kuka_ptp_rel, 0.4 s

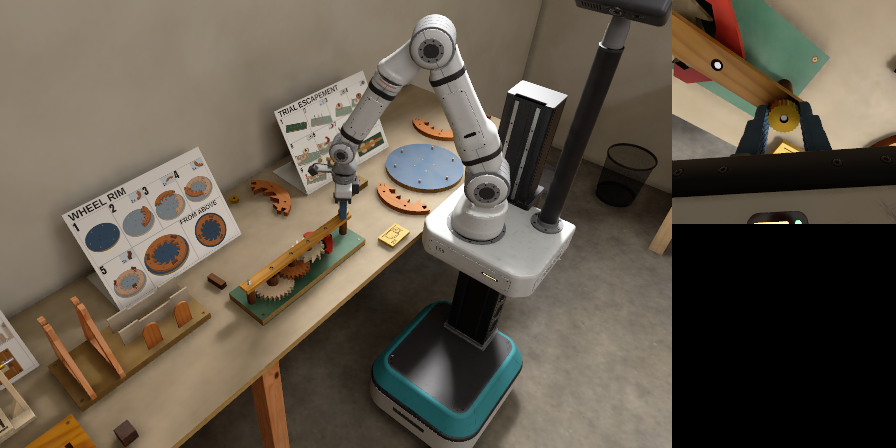R joints 62 22 131 1 27 168, 245 -339 89, 0 0 -100, -77 -64 -1, 30. Torso joints 563. Base. Camera 1156 421 1113, -56 -48 -67, -65 76 0

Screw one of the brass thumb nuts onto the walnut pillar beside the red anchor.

PTP_REL {A1 -0.02, A2 -0.09, A3 0.15, A4 0.00, A5 -0.14, A6 -3.58}
GRIP(45.3)
